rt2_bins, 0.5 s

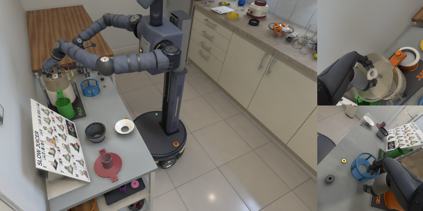R 456 -270 845, 0 0 -100, 12 99 0, 36, tips 15 21 125, 24 72 125, 6 72 126, -10 40 66, -21 39 59. L 653 -144 969, 0 0 -100, -97 25 0, 30, tips 15 -22 124, 24 -67 126, 6 -67 125, -10 -43 56, -22 -42 51. Base. Camera 560 1033 1718, -34 -63 -69, -90 44 4

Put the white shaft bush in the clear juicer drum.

0 128 128 128 128 128 128 160 128 128 128 128 128 128 128 128 128 128 128 128 128 128 128 129 128 103 124 130 128 214 128 128 128 128 128 128 128 128 128 128 128 128 128 128 128 128 128 128
